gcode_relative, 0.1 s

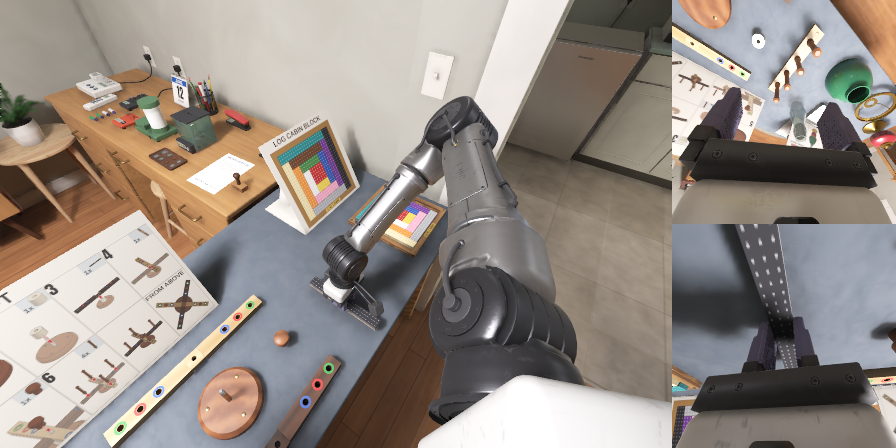R 227 -440 41, 0 0 -100, 44 90 0, 24. L 479 43 335, 0 0 -100, 0 100 0, 94. Base. Head -79 47. Camera 175 -78 711, 13 -67 -73, -98 -19 0

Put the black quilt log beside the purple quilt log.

T1 G91 G1 X-3.6 Y-9.4 Z10.7 A0.0 B0.0 C0.0 S0.2
